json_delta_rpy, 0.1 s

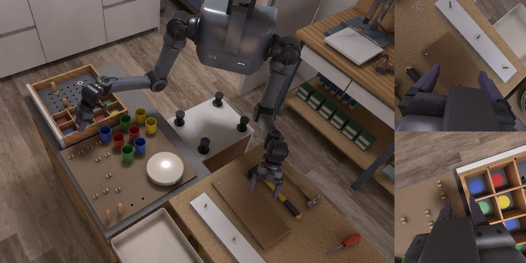R 400 -627 138, 29 -32 -90, -74 -68 1, 43. L 559 280 215, 50 0 -87, 0 -100 0, 94. Camera 1307 22 1443, -63 -5 -78, -22 97 11

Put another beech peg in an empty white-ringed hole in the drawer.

{"right": {"position": {"x": 16.5, "y": 17.0, "z": 0.1}, "rotation": {"roll": 0.2, "pitch": 0.1, "yaw": 2.2}}}
